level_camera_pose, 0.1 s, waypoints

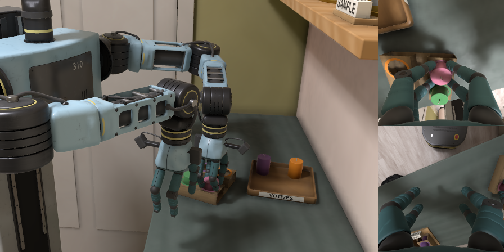R -13 477 749, 1 100 2, 40 -2 92, 74, tips 19 -45 131, 19 45 131, -19 44 131, -19 -44 131. L 74 546 935, 0 100 0, -41 0 -91, 17, tips 19 17 130, 19 -17 131, -19 -17 131, -19 18 130. Base. Camera 593, 1 39 92, 100 -3 0
R497619437501600502540498592074t500500500i500500500m500500500r500500500 L519636484500600500459500409017t500500500i500500500m500500500r500500500 B500500500

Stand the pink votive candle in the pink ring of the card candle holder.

R497619437501600502539498592073t500501500i500501500 L519631484500600500459500409032t500513500i500487500m500487500r500513500
